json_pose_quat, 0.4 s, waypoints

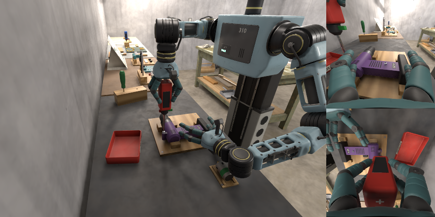R 483 75 219, 0 -3 -100, 99 -15 0, 33, tips 19 -25 130, 19 24 130, -19 24 130, -19 -27 130. L 368 132 95, 0 -100 -7, -100 0 -4, 112, tips 19 66 131, 19 -66 131, -19 -66 131, -19 66 131. Base. Camera 727 577 489, -37 -79 -49, -91 42 1
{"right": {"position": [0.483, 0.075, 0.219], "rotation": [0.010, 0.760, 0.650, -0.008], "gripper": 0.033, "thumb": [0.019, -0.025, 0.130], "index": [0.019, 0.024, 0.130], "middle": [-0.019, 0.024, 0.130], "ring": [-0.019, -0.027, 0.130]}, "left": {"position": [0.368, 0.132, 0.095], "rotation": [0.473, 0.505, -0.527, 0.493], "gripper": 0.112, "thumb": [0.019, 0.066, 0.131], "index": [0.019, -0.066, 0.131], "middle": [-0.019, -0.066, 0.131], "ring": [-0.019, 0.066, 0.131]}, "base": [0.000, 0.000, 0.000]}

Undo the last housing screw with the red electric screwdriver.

{"right": {"position": [0.484, 0.075, 0.234], "rotation": [0.009, 0.760, 0.650, -0.010], "gripper": 0.019, "thumb": [0.019, 0.002, 0.118], "index": [0.019, -0.015, 0.109], "middle": [-0.019, -0.015, 0.109], "ring": [-0.019, 0.013, 0.110]}, "left": {"position": [0.408, 0.133, 0.121], "rotation": [0.473, 0.507, -0.528, 0.490]}, "base": [0.001, 0.000, -0.001]}
